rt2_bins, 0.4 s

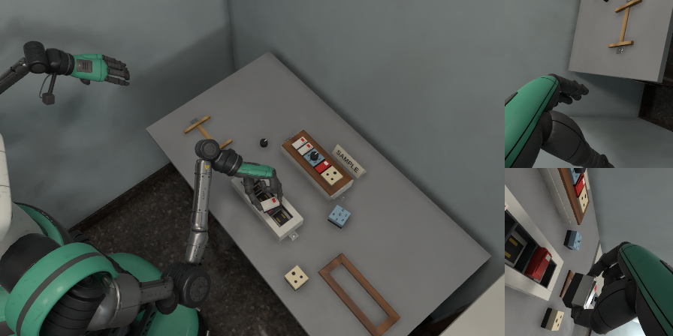R 504 -340 126, -37 -65 -67, 87 -49 -1, 25, tips 16 19 124, 15 73 125, 7 45 63, -10 43 56, -22 42 51. L 518 263 182, 34 25 -91, -59 81 0, 96, tips 15 12 123, 21 -106 124, 4 -106 125, -13 -107 122, -28 -104 102. Base. Camera 144 -610 1169, 35 31 -88, 60 -80 -5

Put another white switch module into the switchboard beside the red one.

0 152 176 117 130 128 161 229 128 128 128 128 128 128 128 128 128 128 128 128 128 128 128 128 128 128 128 128 128 0 128 128 128 128 128 128 128 128 128 128 128 128 128 128 128 128 128 128
